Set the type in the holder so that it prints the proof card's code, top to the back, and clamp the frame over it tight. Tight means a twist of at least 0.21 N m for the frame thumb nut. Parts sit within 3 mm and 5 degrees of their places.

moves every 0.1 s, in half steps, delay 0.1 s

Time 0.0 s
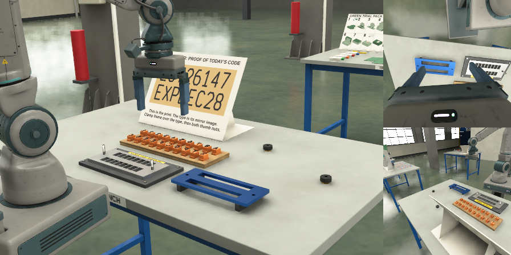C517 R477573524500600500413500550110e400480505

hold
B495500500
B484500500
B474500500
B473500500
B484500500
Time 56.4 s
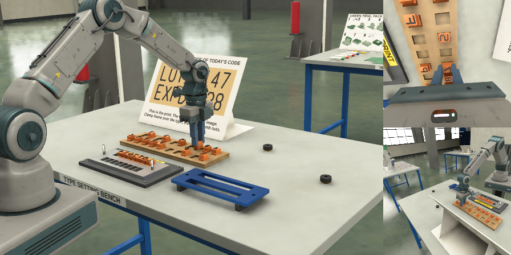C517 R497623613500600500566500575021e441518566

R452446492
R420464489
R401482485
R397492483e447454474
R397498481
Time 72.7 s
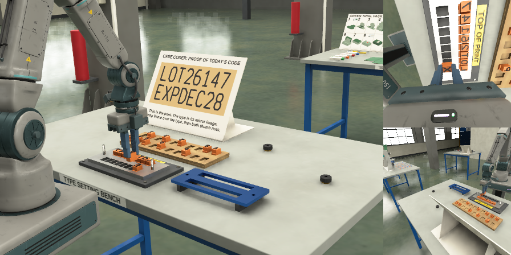C517 R450617573500600500566500575021e414487537

hold
R500512500
R500524500
R500528500
R500522498
R500516498
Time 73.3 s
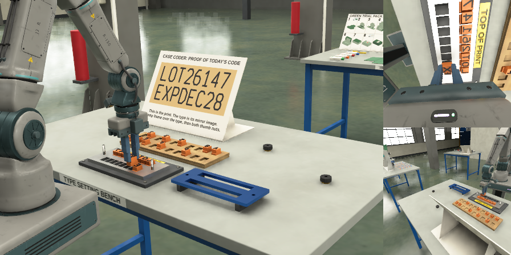C517 R450621573500600500566500575021e416489540

R500514500
R500516502
R500516500
R500510500
hold
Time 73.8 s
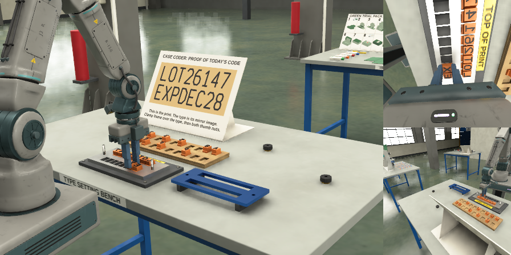C517 R450625573500600500566500575021e418491544

hold
R500502500500500500514
R500502500500500500512
hold
hold
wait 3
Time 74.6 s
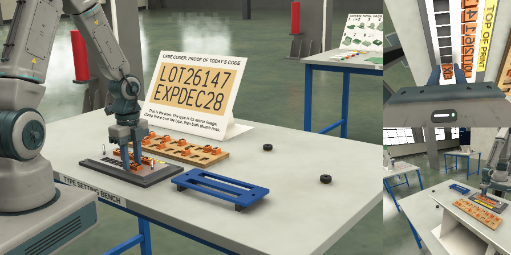C517 R449626573500600500566500575033e418491544

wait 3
R500488500
R504474502
R516460511
R533454527
R557466544
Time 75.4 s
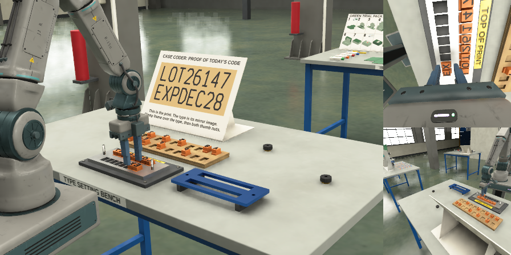C517 R452619575500600500566500575033e416489541

R578486559
R588498567
R588500567
R586502565
R582504563e549546540
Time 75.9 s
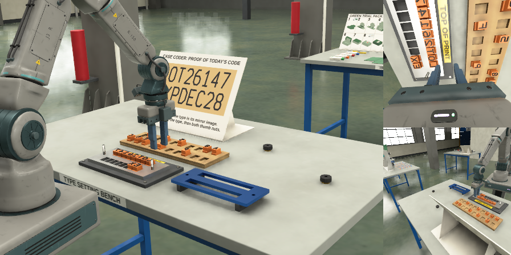C517 R471616589500600500566501575033e424496550

R570514552e547544534
R551520538
R529524523
R512522512
R504512504
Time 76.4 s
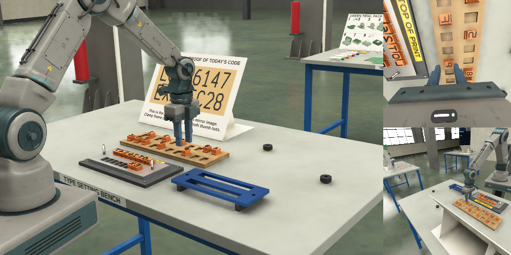C517 R487620602499600500566501575033e435506559

hold
hold
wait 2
R500506498
R500512498
R500520500
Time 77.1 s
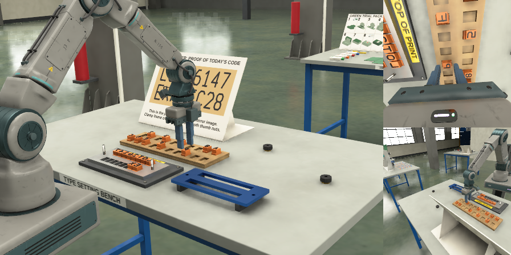C517 R487622602500600500566500575033e435507559

R500522500
R500516500
R500510500
hold
hold
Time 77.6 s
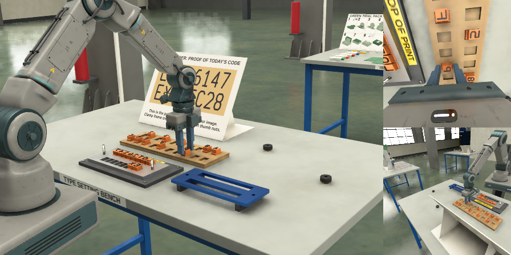C517 R487626602500600500566500575033e437510561

R500498500500500500467
hold
R500500500
hold
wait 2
R500490500
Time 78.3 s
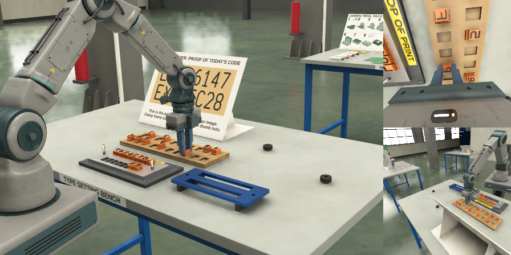C517 R487626602500600500566500575021e437510561

R500478498
R496458496
R488444492
R463446479
R437460462
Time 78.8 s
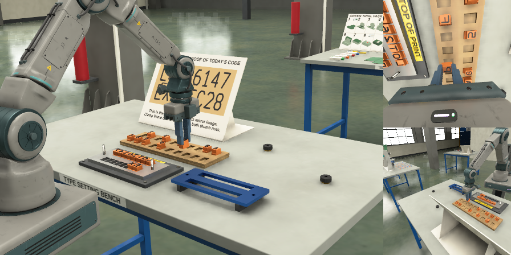C517 R486617601500600500566500575021e434505558

R420478451
R416492447
R414498447
R414500449
R416500451
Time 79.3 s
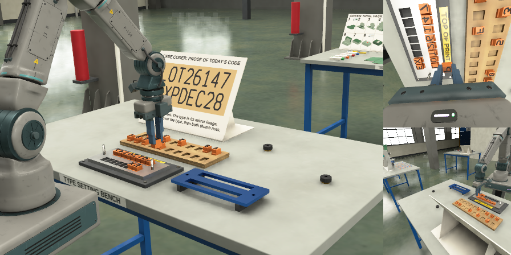C517 R464613588500600500566500575021e421493547

R422504453
R435508460
R451514470
R471518483
R486516492
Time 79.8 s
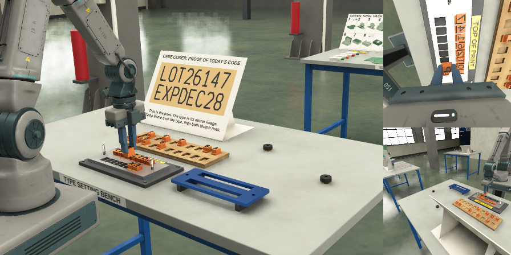C517 R447615577500600500566500575021e412487538

hold
R500502498
hold
hold
hold
R500512500
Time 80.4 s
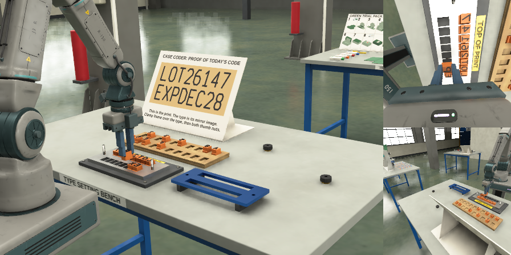C517 R446617577500600500566500575021e412487538

R500524500
R502528500
R500522500
R500516500
R500514500
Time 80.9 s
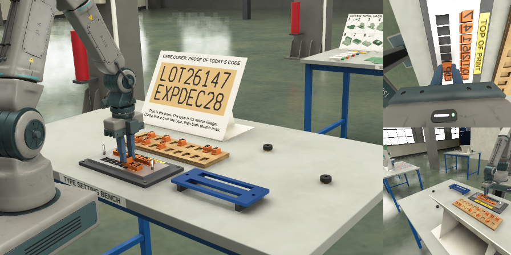C517 R446622577500600500566500575021e414489542

R500516500
R500516500
R500510500
R500504500
hold
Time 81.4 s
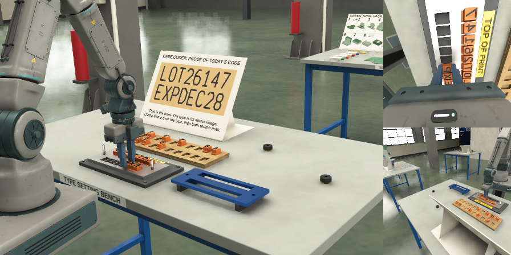C517 R446625577500600500566500575021e416491545

hold
R500502500500500500515
R500502500500500500512
hold
hold
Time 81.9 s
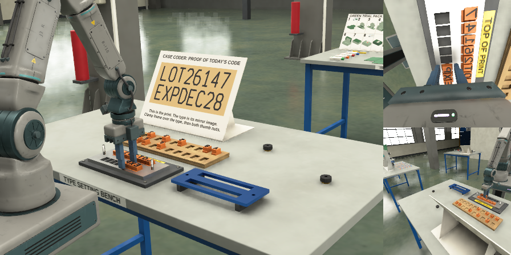C517 R446626577500600500566500575033e416491545

hold
hold
R500488500
R500474502
R501460520
R499454544
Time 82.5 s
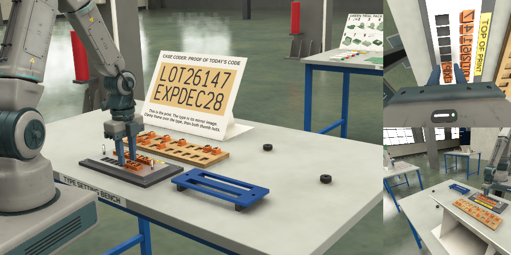C517 R446622577500600500566500575033e415490543

R501466578
R501484600
R502498612
R502500614
R502500612
